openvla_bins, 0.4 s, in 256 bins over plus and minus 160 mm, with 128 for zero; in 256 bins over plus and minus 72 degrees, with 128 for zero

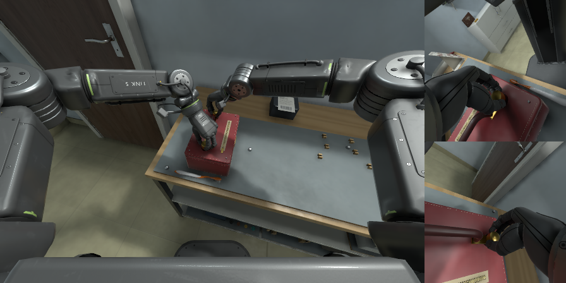R 12 -112 603, 0 61 79, -68 -58 45, 15, tips 13 27 103, 20 53 105, 4 56 104, -8 35 48, -18 35 43. L -26 10 510, 0 61 79, -77 -50 39, 16, tips 14 -24 104, 20 -51 105, 6 -54 106, -8 -34 50, -18 -33 45. Base. Head 0 52. Camera 1307, 0 -61 -79

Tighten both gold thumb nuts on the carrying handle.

128 126 128 127 126 126 40 128 114 133 129 134 130 128 135 130 128 128 129 128 128 128 128 126 128 128 127 127 48 131 134 130 128 124 129 128 122 130 128 128 129 128 128 129 128 128 128 128 128
